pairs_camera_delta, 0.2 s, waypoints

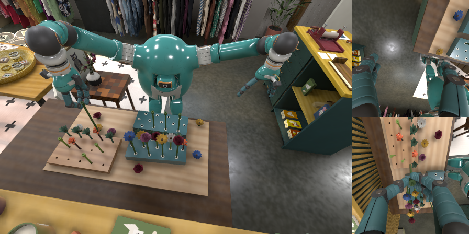R -350 -50 597, -6 61 79, 16 -78 61, 3, tips 0 -11 145, 12 7 146, -12 12 146. L 363 -108 738, -4 61 79, -100 3 -8, 126, tips 0 75 145, 12 -74 147, -12 -74 147. Base. Camera 823, 5 -61 -79

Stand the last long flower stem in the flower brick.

R: position x=+45 y=+2 z=+31 rotation rx=+0.0 ry=+0.4 rz=-0.3 grip=-3 thumb thumb_x=+0 thumb_y=+7 thumb_z=-3 index index_x=+0 index_y=-4 index_z=-1 middle middle_x=+0 middle_y=-7 middle_z=-3 | L: position x=+0 y=+0 z=+0 rotation rx=-0.1 ry=+0.0 rz=+0.0 | base forward=+0 left=+0 turn_left=+0.0
